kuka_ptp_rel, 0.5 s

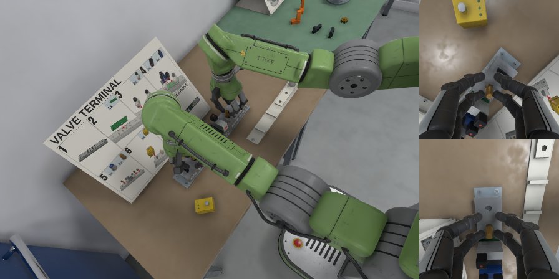R joints -22 15 46 45 130 134 -28, 554 -6 62, -1 0 -100, -100 0 1, 22, tips 18 -19 146, 18 19 147, -18 16 146, -18 -16 147. L joints 2 -3 63 48 129 137 -16, 541 210 64, 0 0 -100, 80 60 0, 14, tips 19 15 147, 18 -15 147, -18 -16 146, -18 16 146. Torso joints 745. Base. Camera 228 330 699, 42 -28 -86, -77 -61 -18

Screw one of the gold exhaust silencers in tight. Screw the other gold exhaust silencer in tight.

R: PTP_REL {A1 -0.02, A2 1.86, A3 2.32, A4 -6.75, A5 3.37, A6 -4.83, A7 -36.55}
R: GRIP(17.1)
R: SET_thumb({thumb_x 0.0, thumb_y 2.4, thumb_z 0.9})
R: SET_index({index_x 0.0, index_y -1.1, index_z -0.1})
L: PTP_REL {A1 -1.35, A2 0.81, A3 -6.12, A4 8.22, A5 -3.90, A6 5.31, A7 37.35}
